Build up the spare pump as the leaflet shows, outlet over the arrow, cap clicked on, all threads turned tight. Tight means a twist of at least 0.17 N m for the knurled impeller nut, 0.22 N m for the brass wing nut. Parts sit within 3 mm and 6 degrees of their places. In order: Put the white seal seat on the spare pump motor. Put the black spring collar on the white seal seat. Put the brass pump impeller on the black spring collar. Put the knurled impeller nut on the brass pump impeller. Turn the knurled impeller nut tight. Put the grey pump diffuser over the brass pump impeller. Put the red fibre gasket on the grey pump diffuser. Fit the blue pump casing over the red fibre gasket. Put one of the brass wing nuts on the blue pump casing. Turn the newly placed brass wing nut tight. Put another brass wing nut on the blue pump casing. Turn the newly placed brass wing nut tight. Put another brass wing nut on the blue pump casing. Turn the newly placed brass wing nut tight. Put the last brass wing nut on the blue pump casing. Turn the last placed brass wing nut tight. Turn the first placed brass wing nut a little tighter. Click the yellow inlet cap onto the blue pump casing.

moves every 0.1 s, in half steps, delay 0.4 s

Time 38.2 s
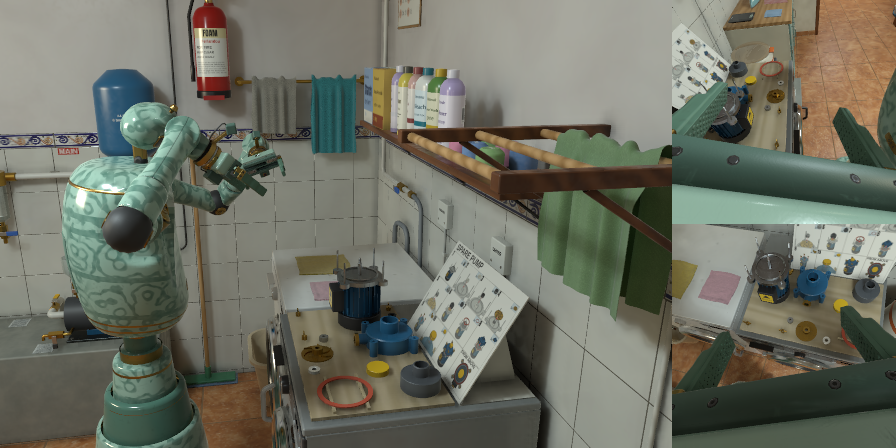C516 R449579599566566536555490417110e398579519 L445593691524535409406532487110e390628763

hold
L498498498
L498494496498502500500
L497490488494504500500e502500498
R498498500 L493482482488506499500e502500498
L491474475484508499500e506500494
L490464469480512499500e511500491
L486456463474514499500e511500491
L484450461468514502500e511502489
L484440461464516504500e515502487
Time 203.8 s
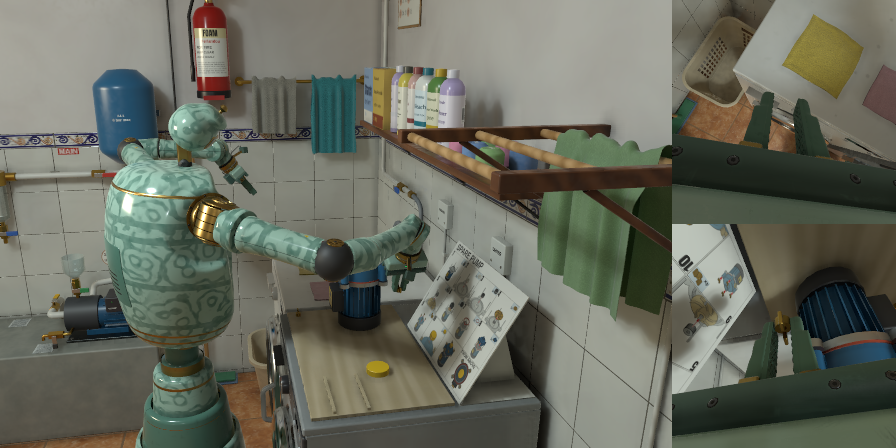C516 R542655626492591542402501479015e498607550 L420626784553580528547499412022e321579750

R487476557490512501500
R498500544492504500500
R501504522
R502500506500502500500
hold
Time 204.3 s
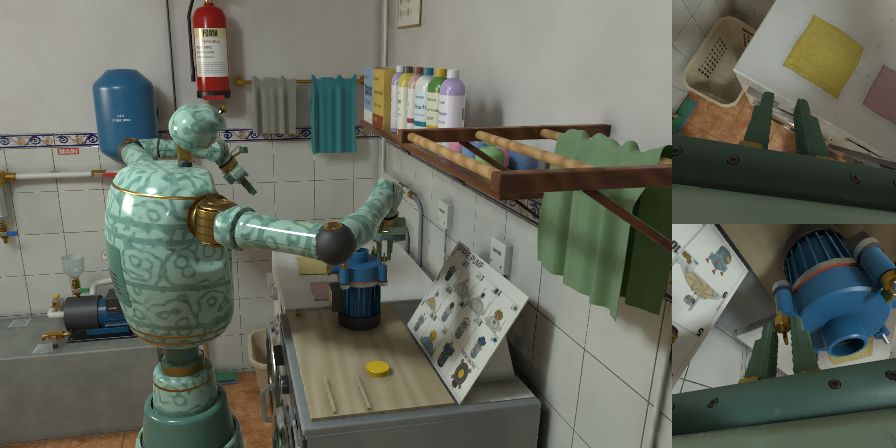C516 R533636636503593536400501506015e499597550 L420626784553580528547499412022e321579750

hold
hold
R500502500
R500504500
R500506502
R500506502
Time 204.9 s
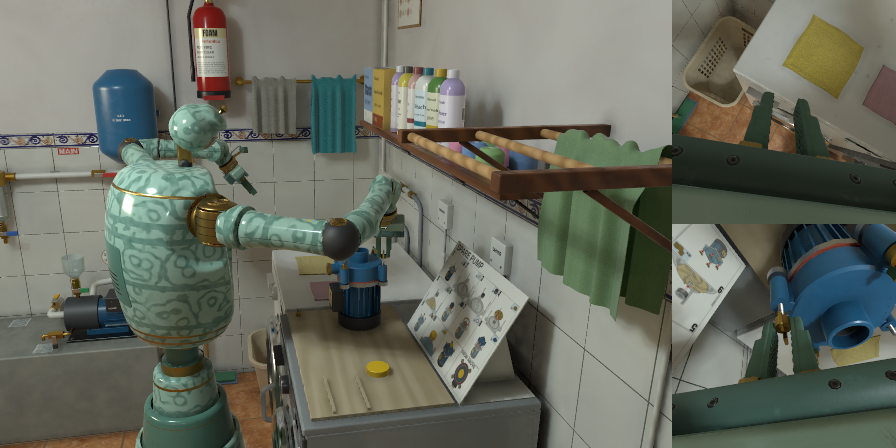C516 R533637640504594533400501508015e501597556 L420626784553580528547499412022e321579750

R500508500
R498508498
R498508498
R500508500
R500508500
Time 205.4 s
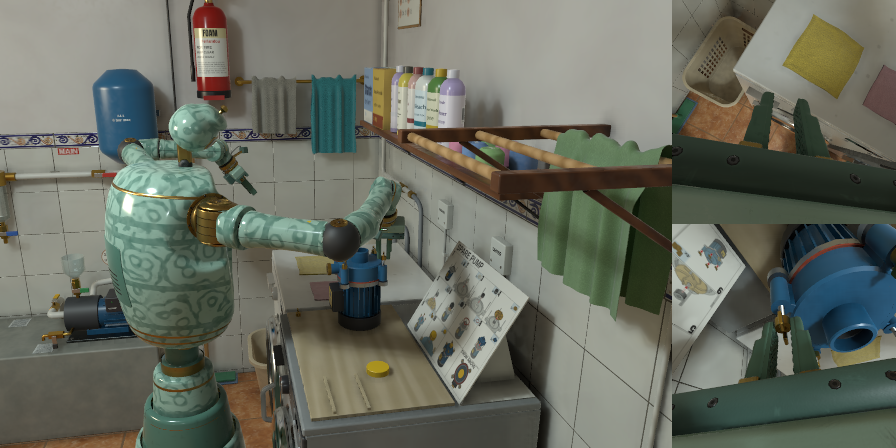C516 R533639640504594533400501508015e502597556 L420626784553580528547499412022e321579750

R500508500
R500508500
R500508500
hold
hold
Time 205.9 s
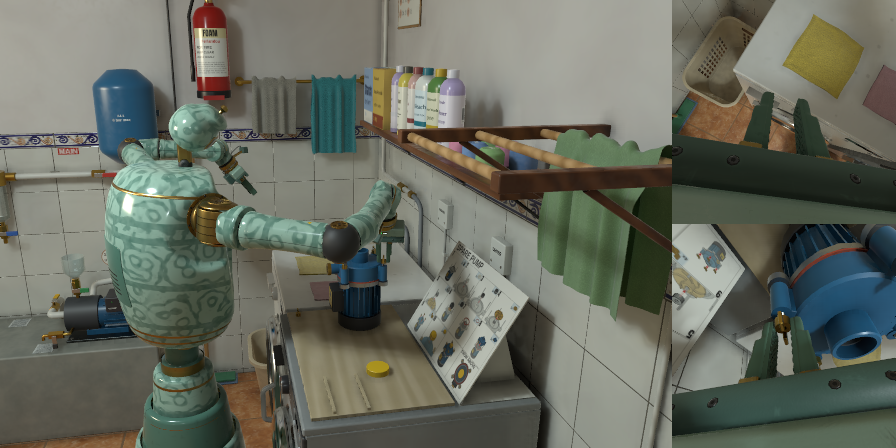C516 R533641640504594533400501508015e501599556 L420626784553580528547499412022e321579750

hold
R500500500
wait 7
R500500500500500500537
hold
hold
hold
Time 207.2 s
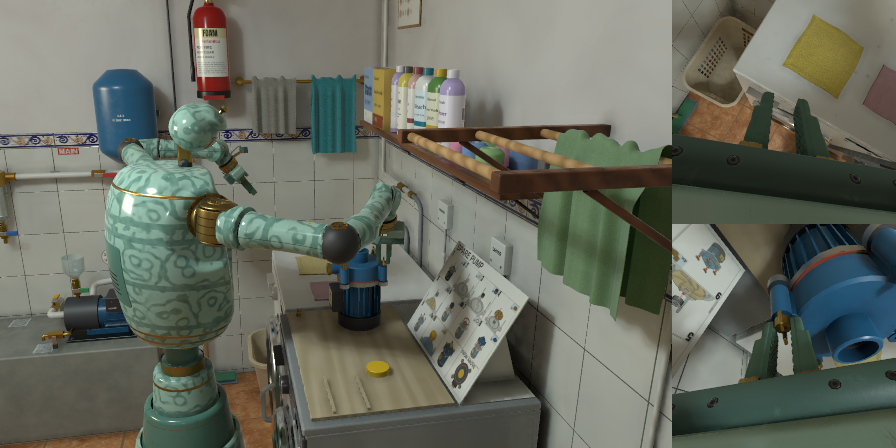C516 R533642640504594533400501508015e501599556 L420626784553580528547499412022e321579750

R498498498496500500500
R498496498478498503500
R498494498462498504500
R500492498454500503500
R504490500458500502500
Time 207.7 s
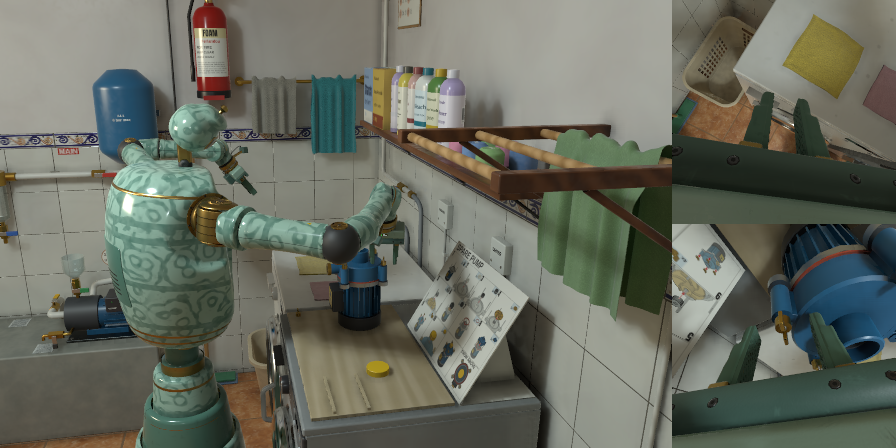C516 R533642640504594533400501508052e501599556 L420626784553580528547499412022e321579750

R525492517474500501500
R542496528
R547500521
R542500500
R532498474
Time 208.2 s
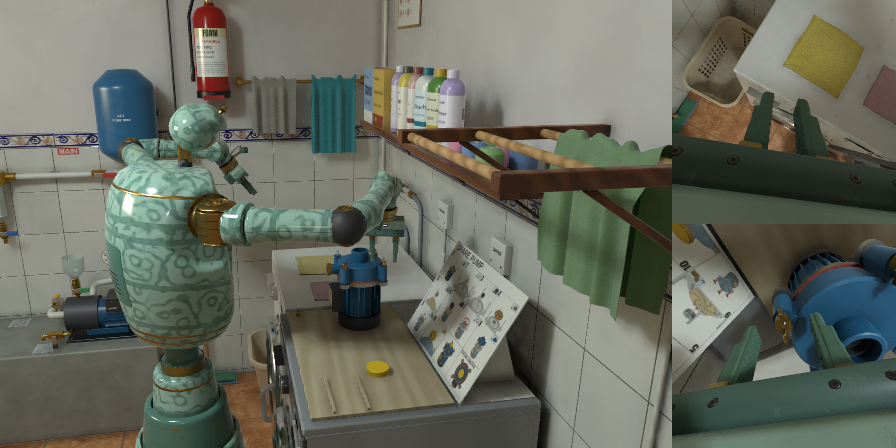C516 R534641639501600503400501507052e506592571 L420626784553580528547499412022e321579750

R519500455
R499500448
R483500451
R468500470
R460500498
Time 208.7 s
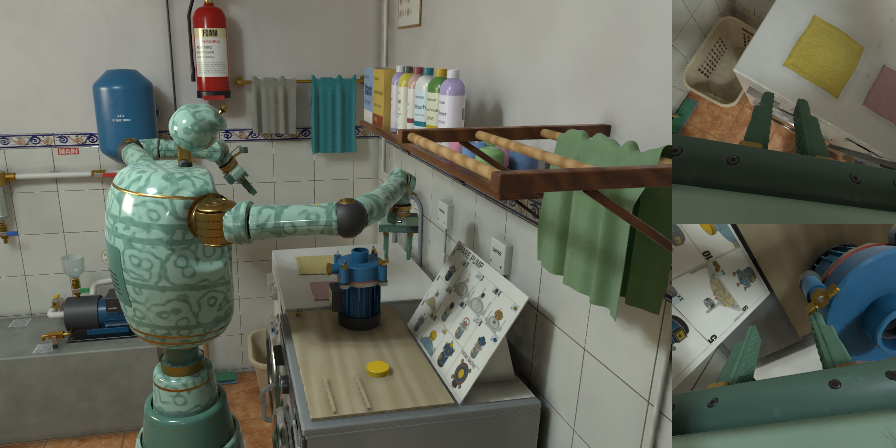C516 R544640641501600498400501507052e507592580 L420626784553580528547499412022e321579750

R464500526
R477500545
R499498552
R517498547
R533500526
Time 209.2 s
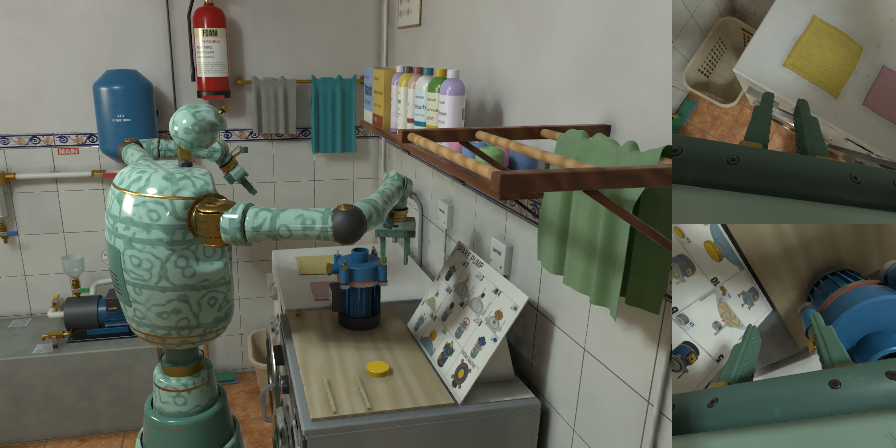C516 R540640633502600499400502507051e505592569 L420626784553580528547499412022e321579750

R538500500
R534500474
R521500455
R499500448
R481500451
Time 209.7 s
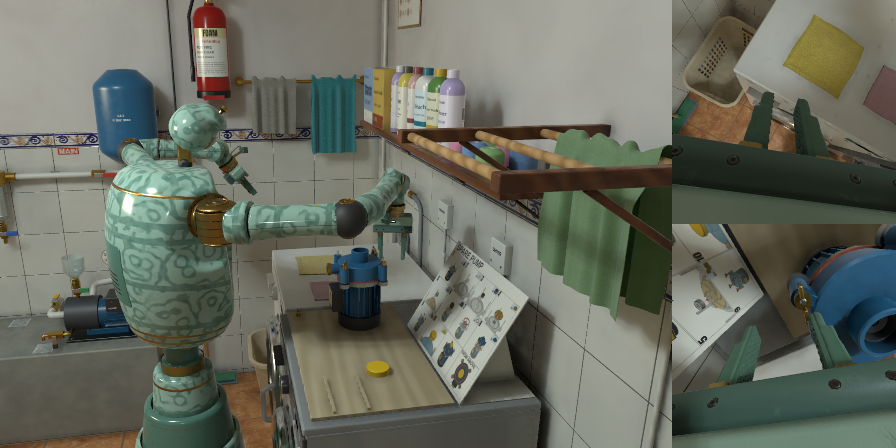C516 R541640644501600498400501507052e507592580 L420626784553580528547499412022e321579750

R466500472
R460500498
R464500526
R477498545
R499498552
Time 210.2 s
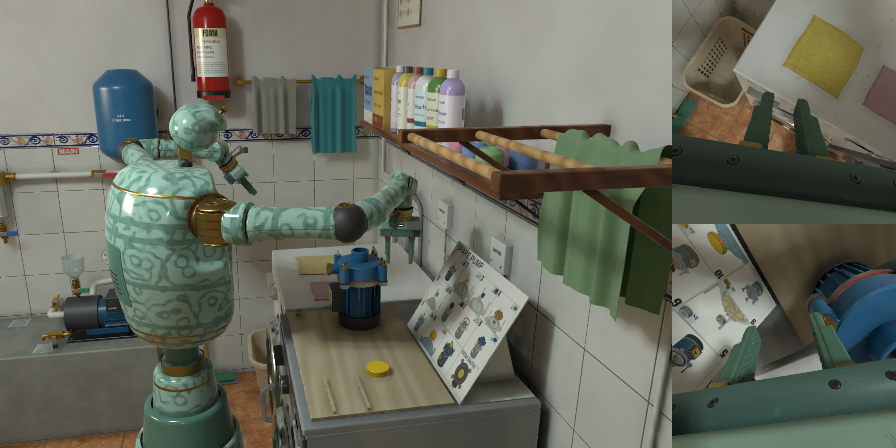C516 R543641634502600498400502507052e506592572 L420626784553580528547499412022e321579750

R517498549
R533500526
R540500500
R534500474
R519500455
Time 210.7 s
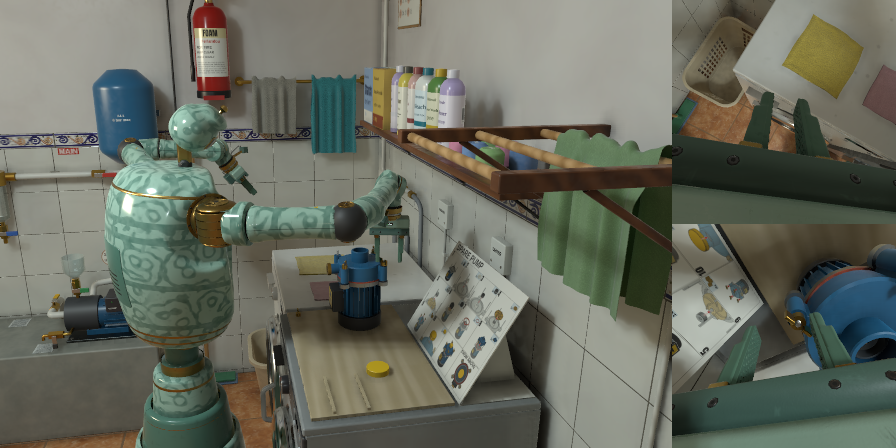C516 R538641640502600498400502507052e506592575 L420626784553580528547500412022e321579750

R497500448
R481500451
R466500472
R460500498
R464500526
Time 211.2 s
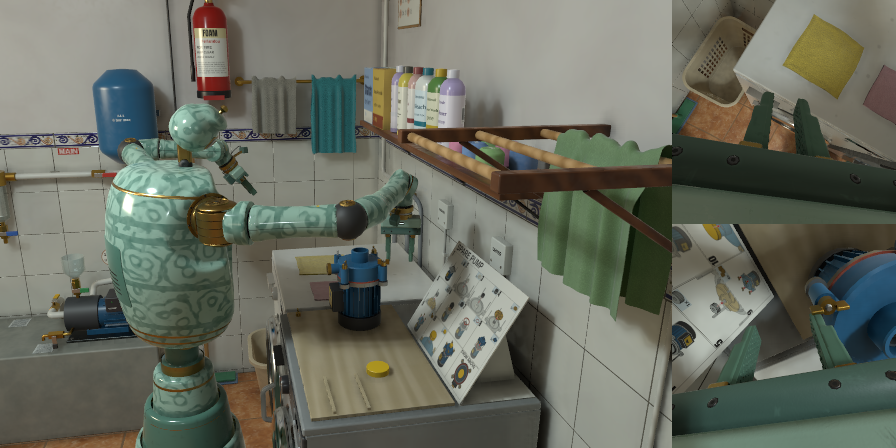C516 R545641639501600498400501507052e507592578 L420626784553580528547499412022e321579750

R477498545
R499498550
R517498547
R533500526
R538500500
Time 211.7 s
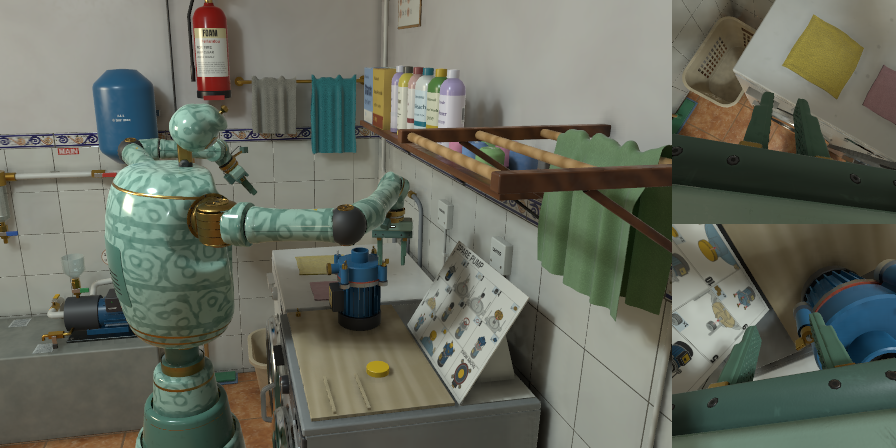C516 R538641635502600499400502507051e505592570 L420626784553580528547499412022e321579750

R534500474
R521500455
R499500448
R481500451
R466500470
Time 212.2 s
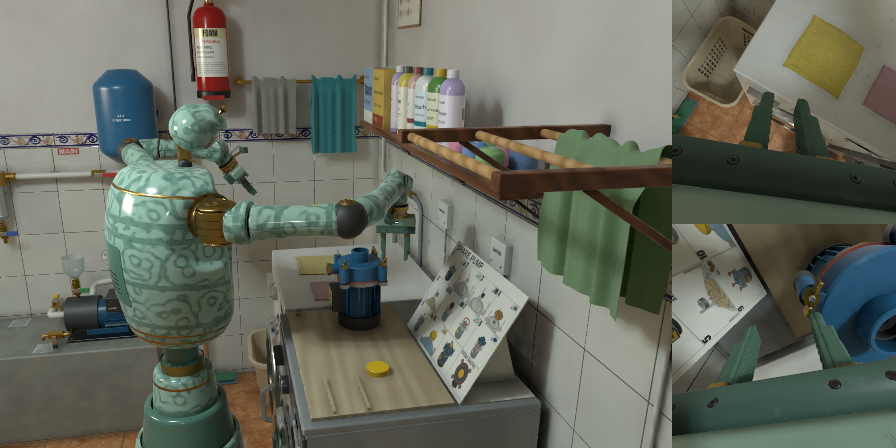C516 R543641643501600498400501507052e507592581 L420626784553580528547499412022e321579750

R458498498
R464500526
R474500541
R474500531
R475498513500500500460
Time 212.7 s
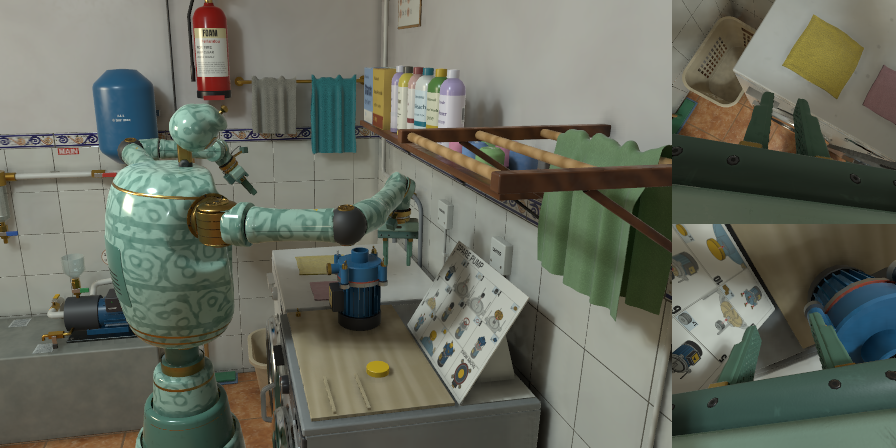C516 R542641632502600499400502507051e505593570 L420626784553580528547499412022e321579750

R486498501500500500460
R496500498500500500463
R500500498
hold
hold
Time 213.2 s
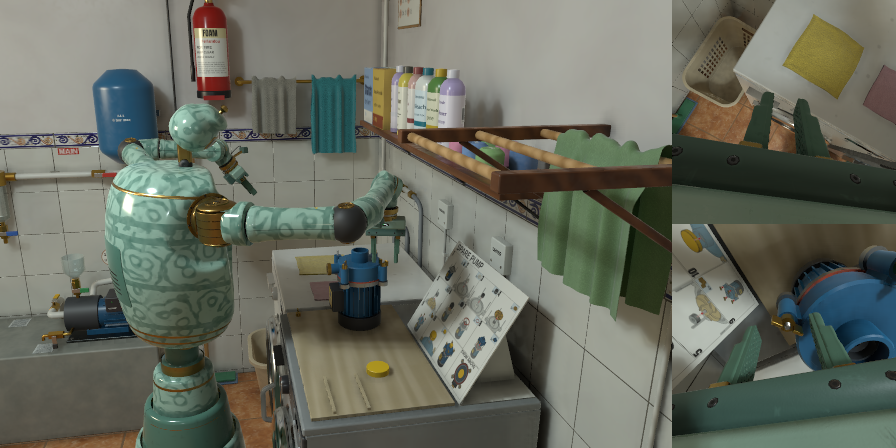C516 R534641639502600498400502507037e506592572 L420626784553580528547499412022e321579750

R498500500500510500500
R498500500500546500500
R498500500500582502500
R498500500500596502500
R498500500500598500500
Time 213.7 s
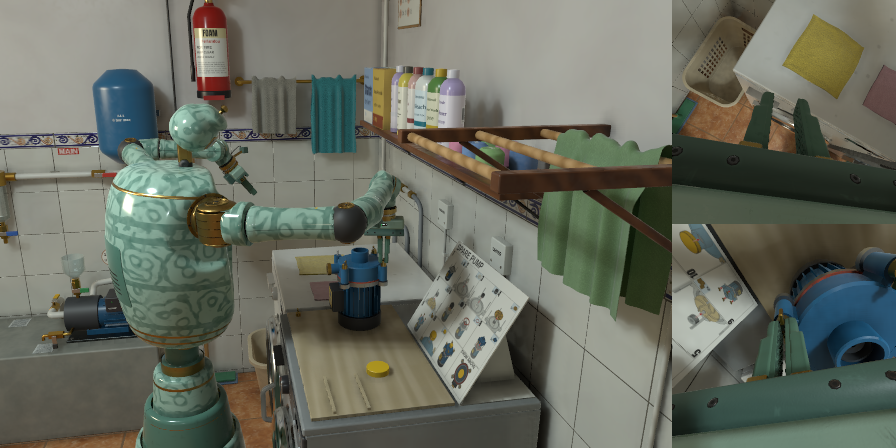C516 R533641639502600498400502507005e506592572 L420626784553580528547499412022e321579750

R498500500500598500500
R498500500502600500500
R498500502500600500500
R498500502500598500500
R498500502500598500500
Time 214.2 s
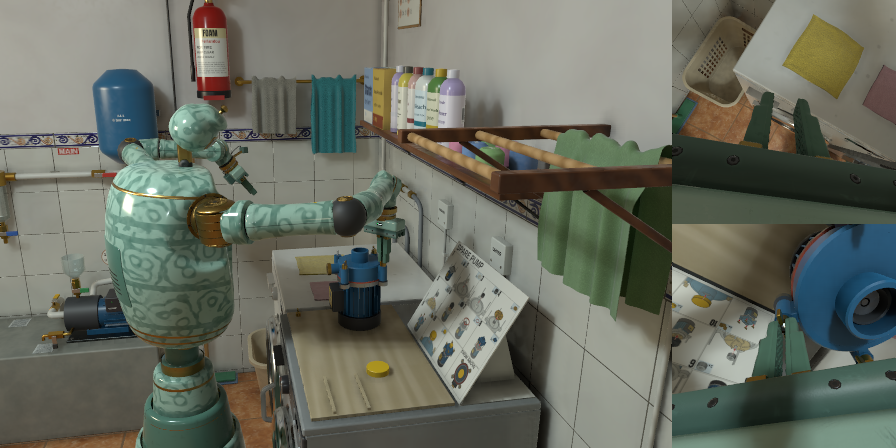C516 R534641638502600498428503570006e505588572 L420626784553580528547499412022e321579750

R498500502500600500500
R498500502502600500500
R498500502502590500500
R498500504500554500500
hold
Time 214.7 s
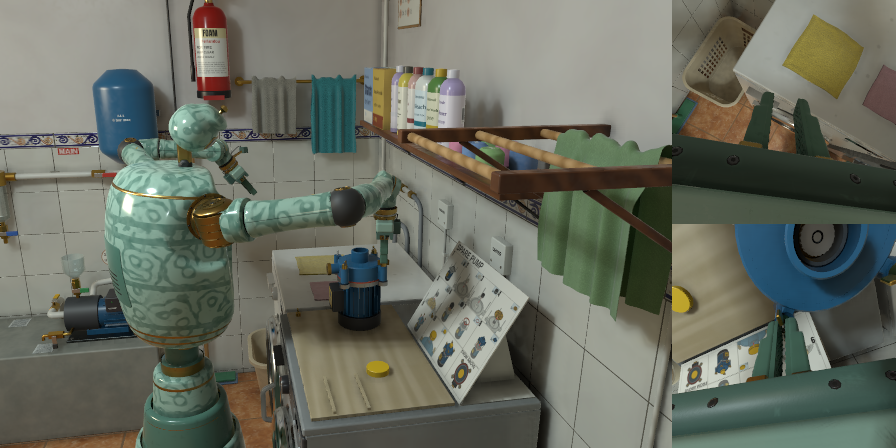C516 R534641638501600498514502599005e505582572 L420626784553580528547499412022e321579750

hold
R500500500500500500500
hold
hold
hold
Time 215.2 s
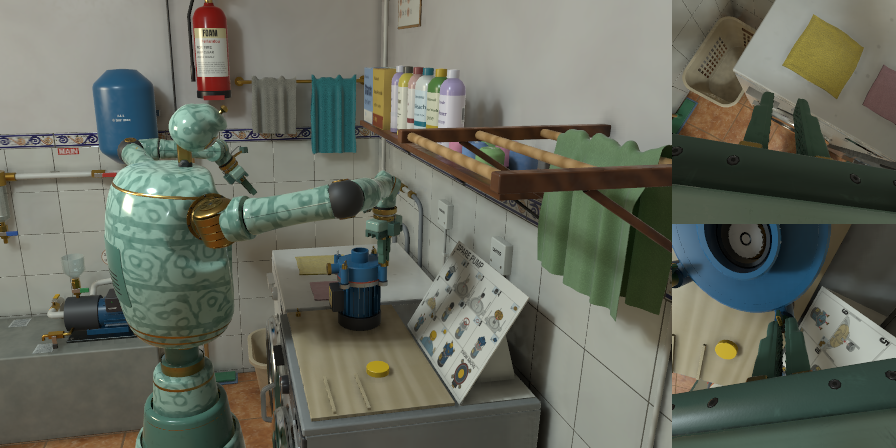C516 R534641638501600498567501574005e504578573 L420626784553580528547499412022e321579750

hold
R500500502500502500517
hold
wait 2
R496488500
R488468505502496500500
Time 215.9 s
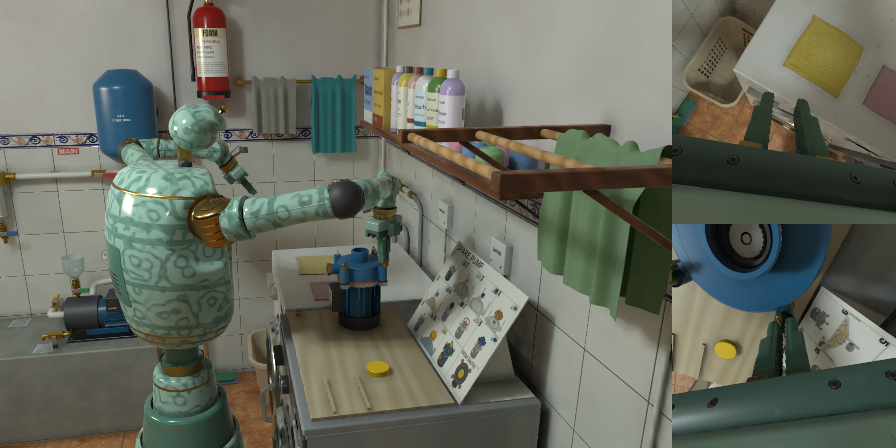C516 R534641638501600497567501574014e504578573 L420626784553580528547499412022e321579750

R469456516500482500500
R442456531500464500500
R419464546500448500500
R407478549500438502500
R403494549500430502503
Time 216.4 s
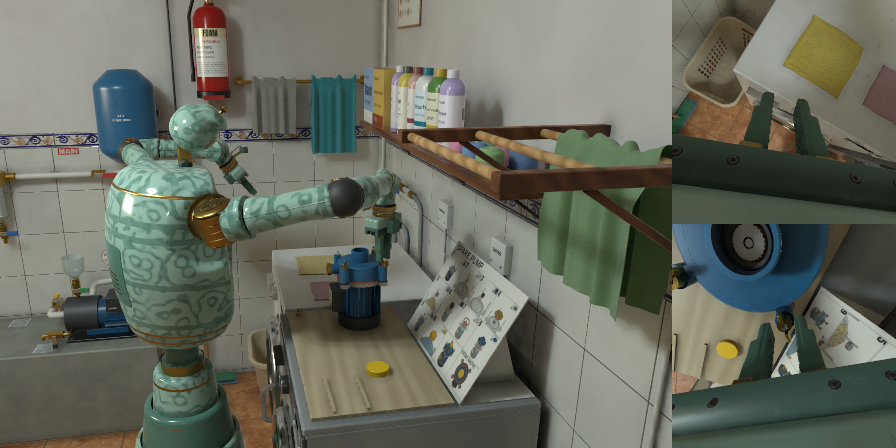C516 R533638639501600498567500575022e504576573 L420626784553580528547499412022e321579750

R403508545500422502500
R406520541500418502503
R410534535500416502500
R418546527500416502504
R427556522500416502500
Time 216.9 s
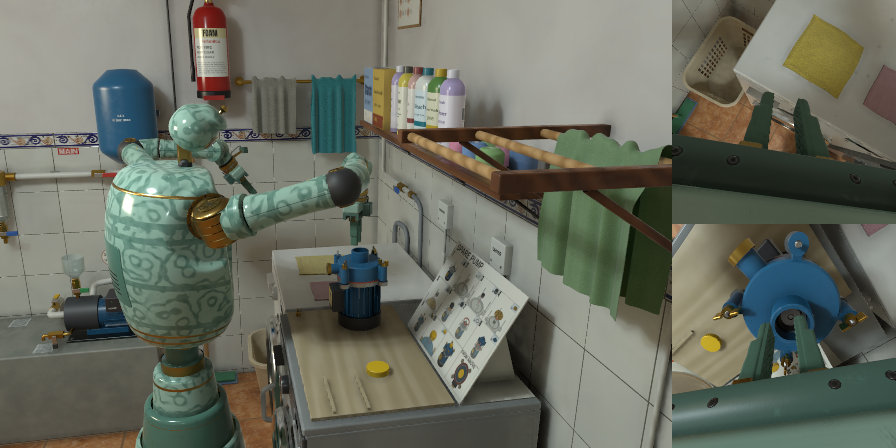C516 R511631650502600498523501597026e503572579 L420626784553580528547499412022e321579750

R433566516502416502503
R439576511502416502500e508580529
R446586503500416500500
R454594499500418500500
R462598496502424500500
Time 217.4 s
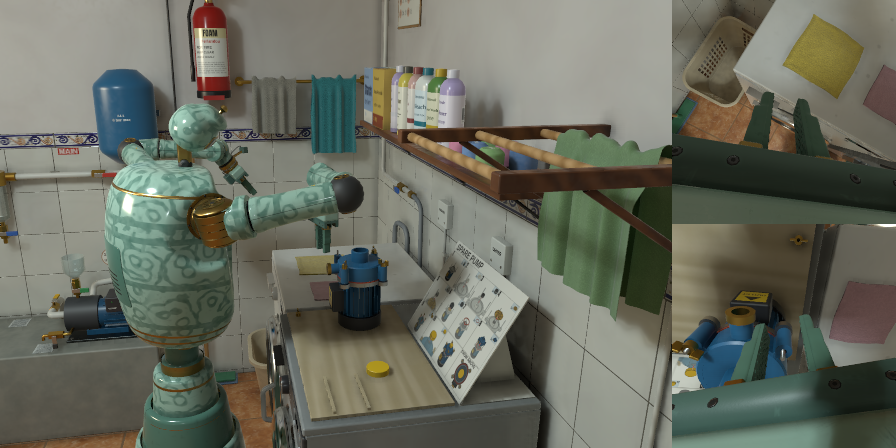C516 R488641659502600498446503584033e505580590 L420626784553580528547499412022e321579750

R468598492502432500500
R476586495502448500503
R480566501502466500500
R486540503500482500500
R494516502500492498500
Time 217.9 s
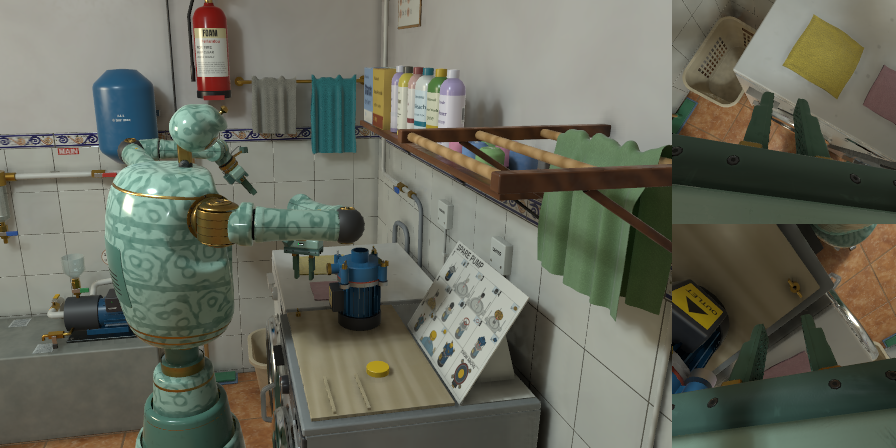C516 R474666661502600499402502520036e506603596 L420626784553580528547499412022e321579750

hold
hold
hold
hold
hold
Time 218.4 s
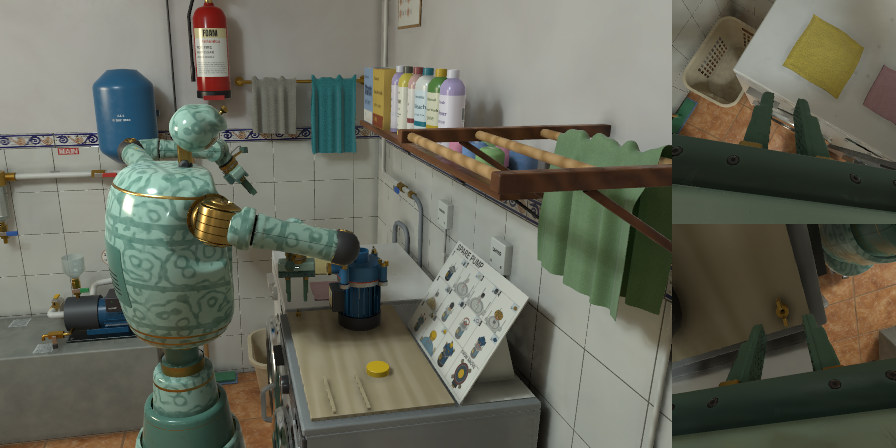C516 R469681661502600500400502490039e503616598 L420626784553580528547499412022e321579750

R500516500500494502500
R502534500500490502500
R502544498500490500500
R500544498502492500500e486538491
R500536500
R500526500
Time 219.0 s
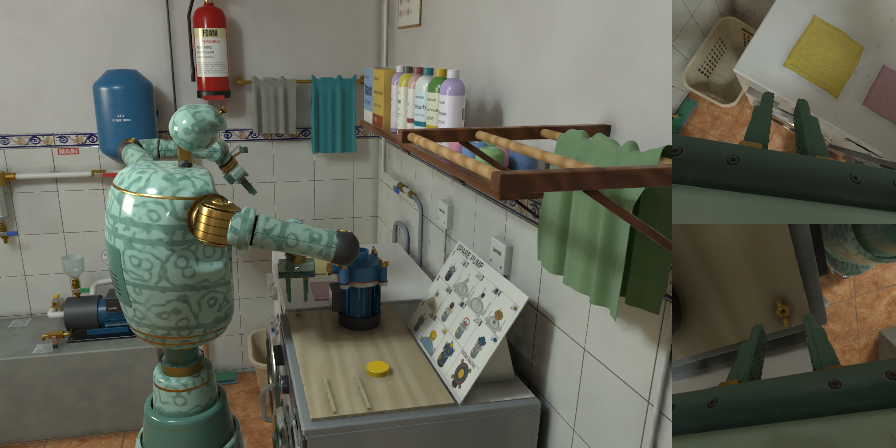C516 R469682661502600500401502489039e503617597 L420626784553580528547499412022e321579750

R500514500
hold
hold
R500498498500500500461
hold
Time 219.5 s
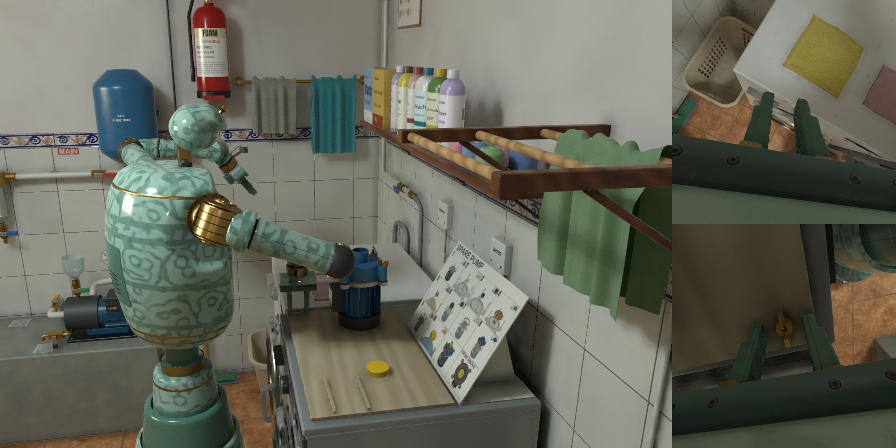C516 R470693661501600500401501483039e500625596 L420626784553580528547499412022e321579750

hold
hold
hold
hold
R500476502500496500500
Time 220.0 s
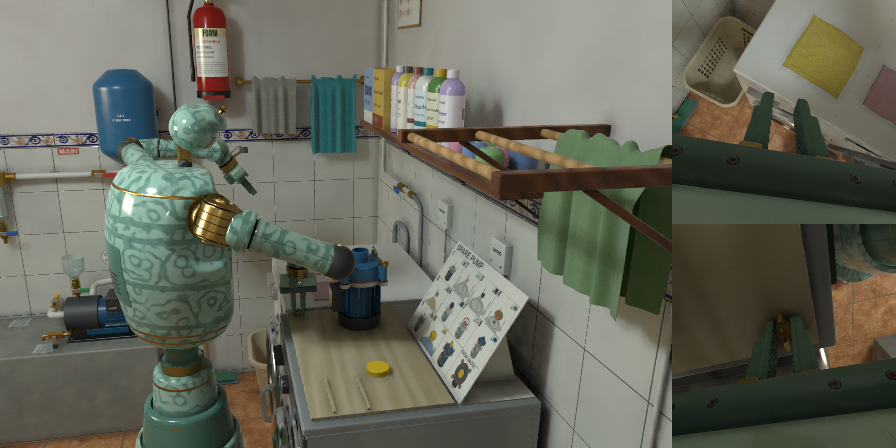C516 R470693660501600500401501483015e500625596 L420626784553580528547499412022e321579750

R504452502500488500500
R512428505500472500500
R520412507500456500500
R526408507498440500500
R530408508498428500500
R532414506500422500500
R530422504500420500500e506470494
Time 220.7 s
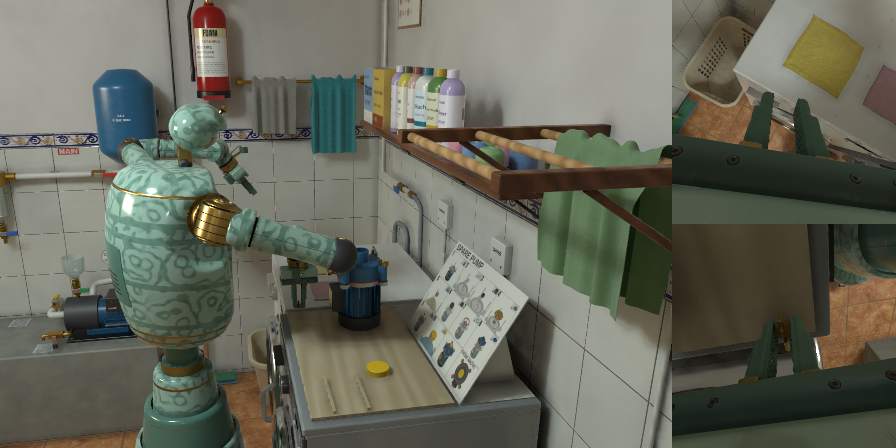C516 R471684661501600501404501472015e502619596 L420626784553580528547499412022e321579750

R530428500500420500500e504476492
R530434498500420500500e502480494
R530438496500420498500
R530444494500420498500
R533448492498420500500
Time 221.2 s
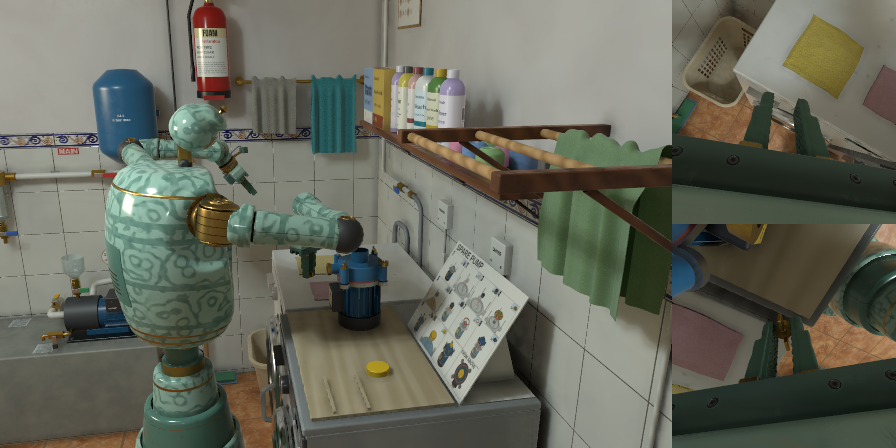C516 R479660663501600500442501419015e506606595 L420626784553580528547499412022e321579750

R535454490498420500500
R542460492500422500500
R548470497500426500500e500512498
R546488503500448498500
R540502508500472498500
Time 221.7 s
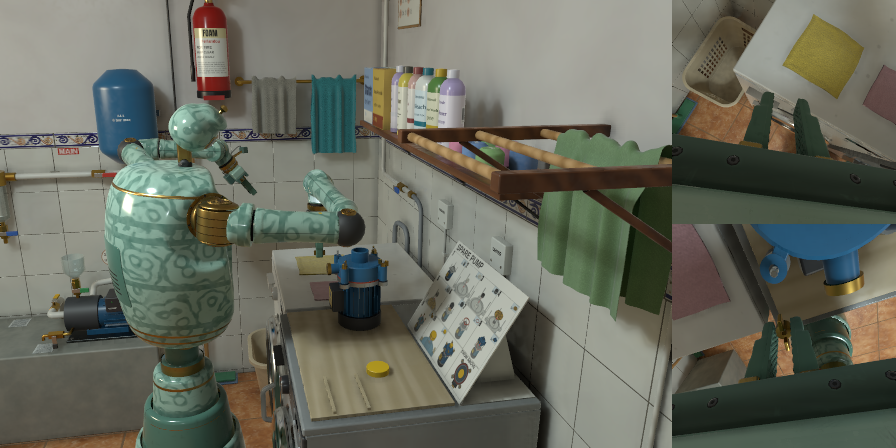C516 R488643662501600499515499401015e506601593 L420626784553580528547499412022e321579750

R524504505
hold
R500500498500500500500
hold
hold
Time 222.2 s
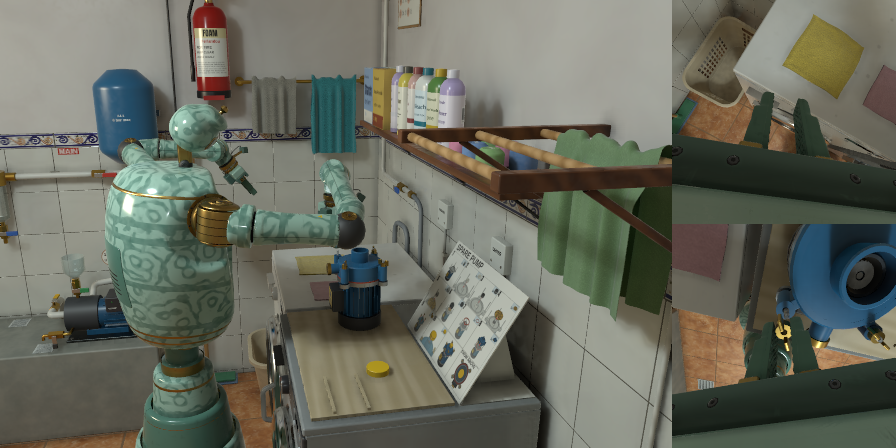C516 R500637662502600499565498424015e506603593 L420626784553580528547499412022e321579750

hold
R498500500
R498502498
R498506498
R500510500
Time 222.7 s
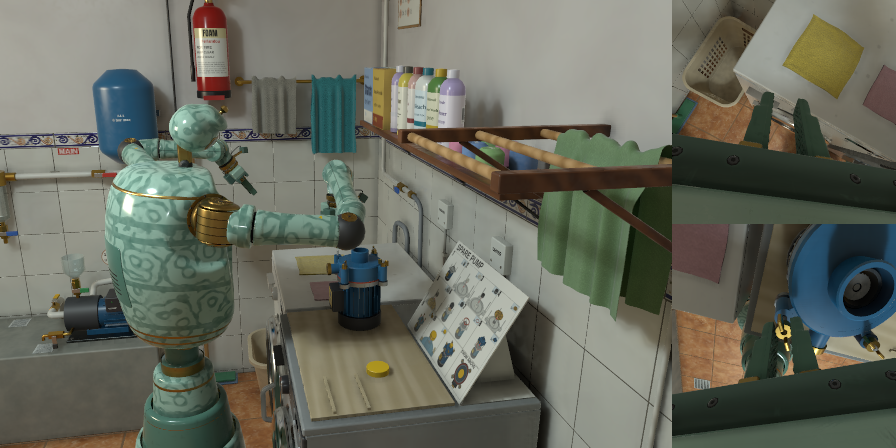C516 R501638662502600499565498424015e506604593 L420626784553580528547499412022e321579750

R500510500
R500510500
R500510498
R500514500
R500516502
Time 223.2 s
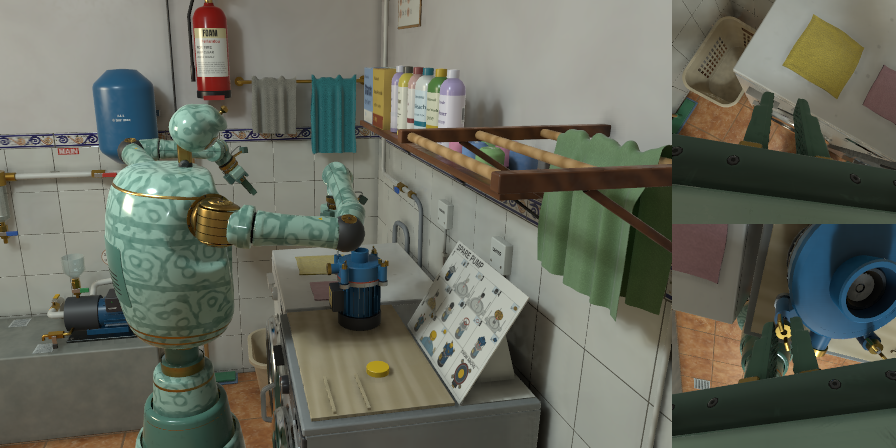C516 R501640662502600499565498424015e506605593 L420626784553580528547499412022e321579750

R500510500
hold
hold
hold
R500500502500500498537
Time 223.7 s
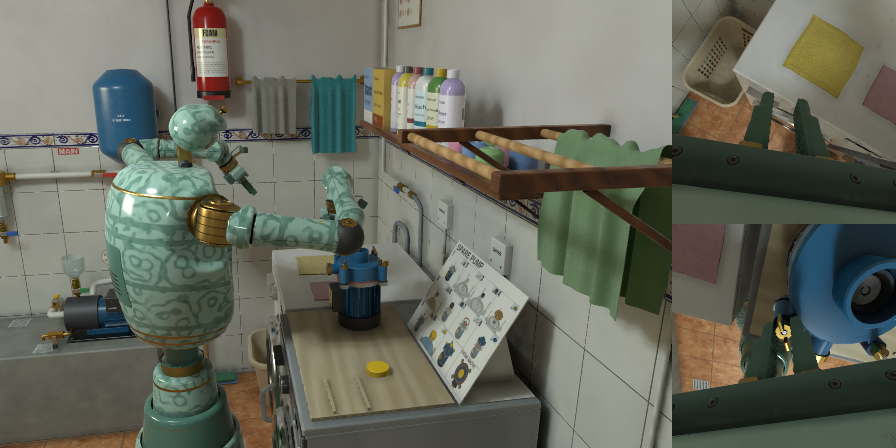C516 R501643662502600498565498424015e506607593 L420626784553580528547499412022e321579750

hold
hold
R500500500
R500498498
R500488498502500500500
R494478500
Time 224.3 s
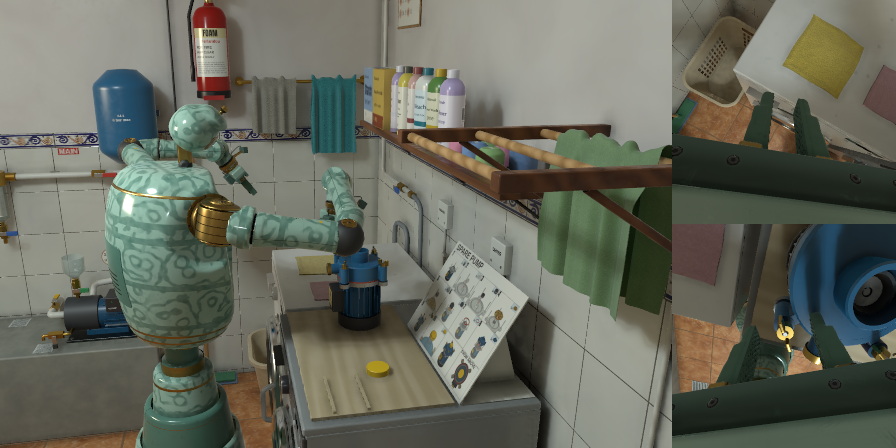C516 R501643662503600498565497424052e506608593 L420626784553580528547499412022e321579750

R468484502
R446494505
R449498517
R466500528
R490500539e492508540
R513498545
